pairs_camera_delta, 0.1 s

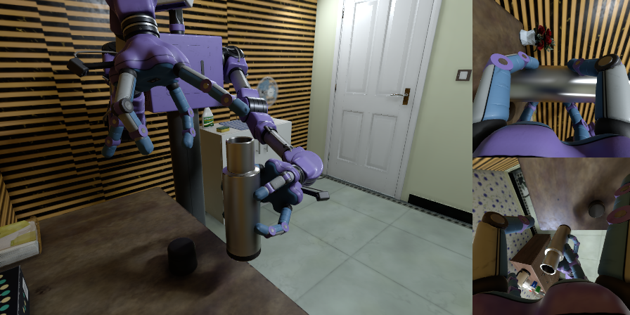R -119 -28 453, 24 97 3, 36 -11 93, 95, tips 0 -57 178, 143 0 160, 0 58 179, -146 0 158. L 16 102 540, -66 26 -70, 52 -53 -68, 92, tips 0 56 177, 52 7 177, -7 -55 178, -54 -9 177. Camera 485, -2 -95 -33

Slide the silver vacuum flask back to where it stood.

R: position x=+46 y=-32 z=+1 rotation rx=+2.2 ry=+5.3 rz=-2.5 grip=+1 thumb thumb_x=+0 thumb_y=+0 thumb_z=+0 index index_x=+4 index_y=+0 index_z=-4 middle middle_x=+0 middle_y=+0 middle_z=+0 ring ring_x=+0 ring_y=+0 ring_z=+1 | L: position x=+0 y=-1 z=+0 grip=-15 thumb thumb_x=-2 thumb_y=-27 thumb_z=-9 index index_x=-34 index_y=-29 index_z=-15 middle middle_x=+29 middle_y=+38 middle_z=-18 ring ring_x=+38 ring_y=+31 ring_z=-17
